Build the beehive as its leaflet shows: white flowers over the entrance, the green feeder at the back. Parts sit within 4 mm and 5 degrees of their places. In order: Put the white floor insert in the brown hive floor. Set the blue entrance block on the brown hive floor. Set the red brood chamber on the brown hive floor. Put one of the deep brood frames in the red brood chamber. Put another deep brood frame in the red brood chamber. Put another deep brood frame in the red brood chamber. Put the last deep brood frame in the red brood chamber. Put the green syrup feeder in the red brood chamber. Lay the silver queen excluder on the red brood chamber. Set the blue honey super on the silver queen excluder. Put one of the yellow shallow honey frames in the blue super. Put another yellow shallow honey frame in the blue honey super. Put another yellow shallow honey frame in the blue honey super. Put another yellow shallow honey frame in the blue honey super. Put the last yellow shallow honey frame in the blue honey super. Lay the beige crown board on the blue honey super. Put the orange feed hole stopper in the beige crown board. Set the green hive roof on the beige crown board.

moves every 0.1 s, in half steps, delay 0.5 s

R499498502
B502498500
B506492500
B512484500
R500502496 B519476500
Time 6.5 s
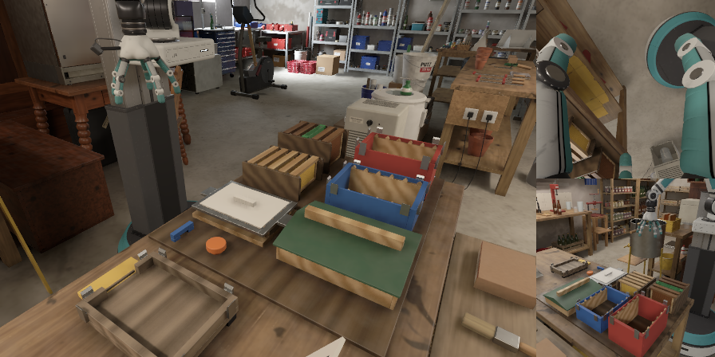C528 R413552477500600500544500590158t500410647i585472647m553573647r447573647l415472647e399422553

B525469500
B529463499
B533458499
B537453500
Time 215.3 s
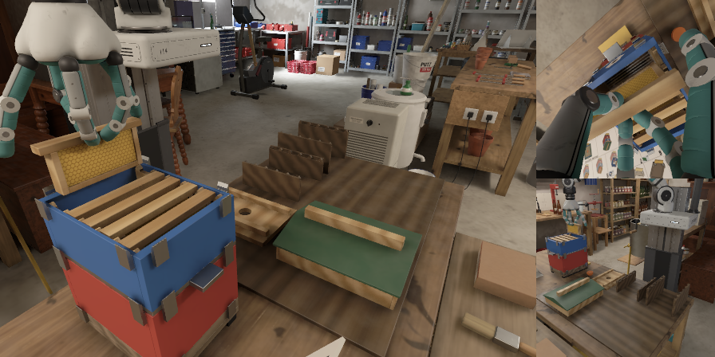C528 R443535350499600501585501447018t500482647i589471645m510513646r490513646l411471645e425423437

R500514504500498500500
R500526504
R498536503
R498544503
R498548503
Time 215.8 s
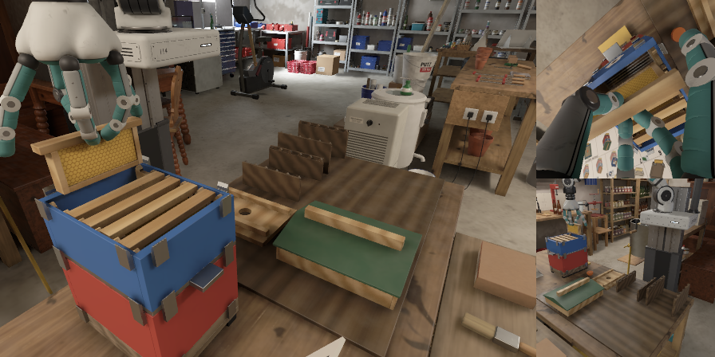C528 R443535350499600501585501447018t500482647i589471645m510513646r490513646l411471645e425423437

R498544503500500500500
R498534503
R499522502
R500516504
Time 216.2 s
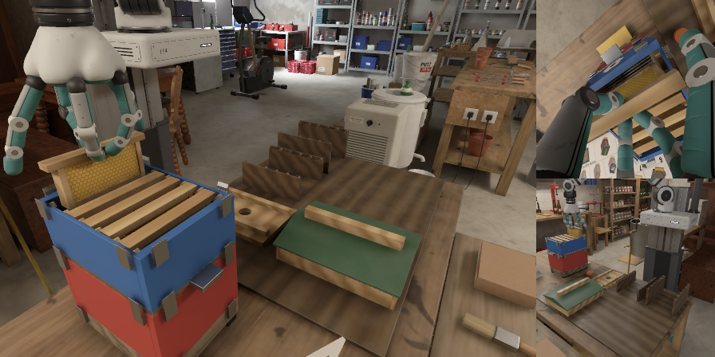C528 R443542350499600501585501448018t500482647i589471645m510513646r490513646l411471645e426425435

R500512504
R500512504
R501508503
hold
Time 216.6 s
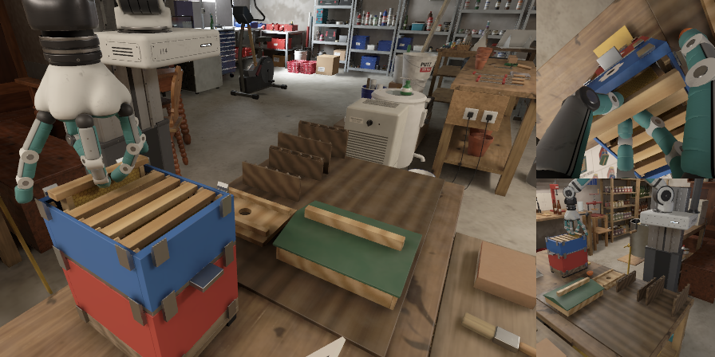C528 R443552350499600502585502448018t500482647i589471645m510513646r490513646l411471645e427429431

R498504503
hold
hold
Rt500506497m500496499r500495499l501500500
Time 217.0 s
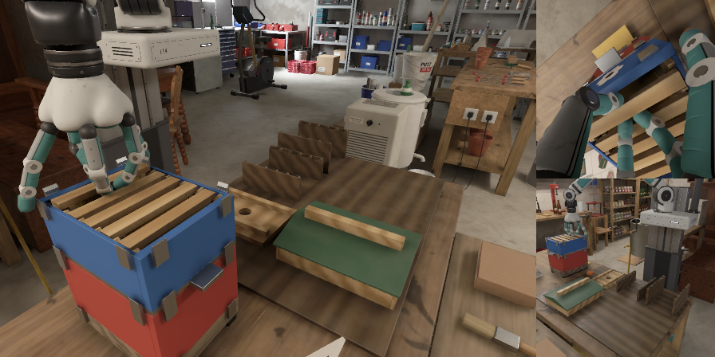C528 R443555350499600501585502448018t500483647i590470644m510514646r490513646l410470645e427431430

R500502504t500501500i500500501m500499500r501500500l500500501
R500500504t500499500i500500501m500501500r500501500l500500501
R498498503t500499500i499500500m501501500r499501500l501500500
R498494503t500498500i499500500l499500499
R498488503t500498500m502501500r498501500l499500499
R500474504t500494500i502500499m504504500r496504500l499500499
R500460507t500493500i512497493m505506500r495506500l490497494
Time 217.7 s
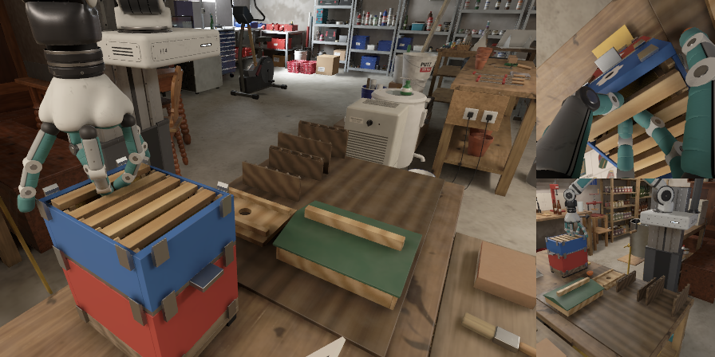C528 R443554350499600501585502448018t500483647i590470644m510514646r490513646l409470644e427431430

R506454516i516496491m503505500r497505500l487496492
R514458523t500499500i516495490m501501500r499502500l486496491
R515472524500506500500t500498500i512496491m501502501r499502501l489497492
R514488523500514500500t500495500m503505501r497505501l492498493
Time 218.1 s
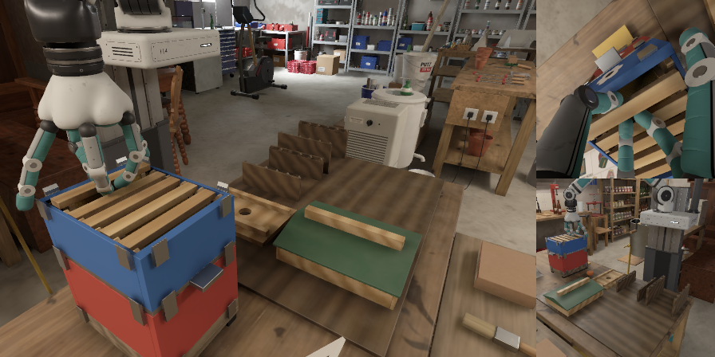C528 R443553350499600502585502448022t500480647i590470644m511515646r489515646l408470644e427430431

R511496519500520500500t500491500i504499496m505508500r495508500l494498494
R510498521500526500500t500489500i503499497m507509500r493509500
R517498530500530500500t500489500m507510500r493510500l498499498
R524498540500530500500t500489500i504499496m507510500r493510500
